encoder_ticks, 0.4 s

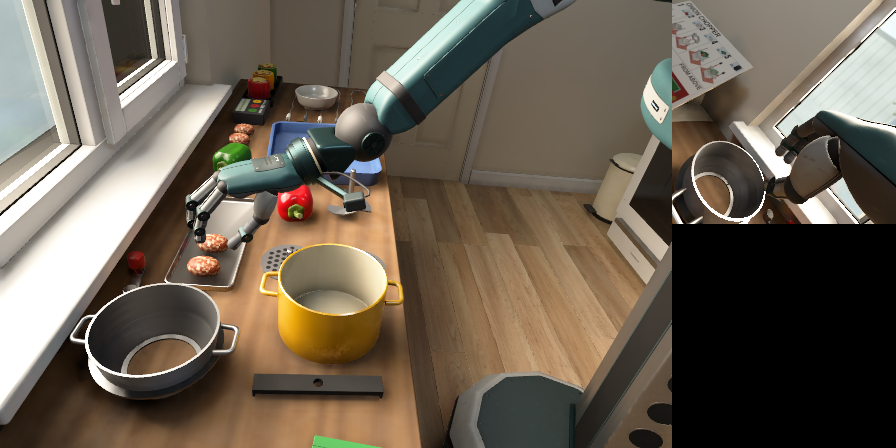R joints -41 75 59 -19 -1, 664 548 214, 36 30 -88, 65 60 47, 31, tips 15 24 124, 21 70 126, 4 70 125. Torso joints 871. Base. Camera 342 959 583, 30 -78 -56, -91 -40 7
1579,2905,2716,1833,2031,31,15,24,124,21,70,126,4,70,125,871,0,0,2048

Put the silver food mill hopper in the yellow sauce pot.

1579,2901,2719,1834,2032,31,15,23,124,21,70,126,4,70,125,832,0,0,2048
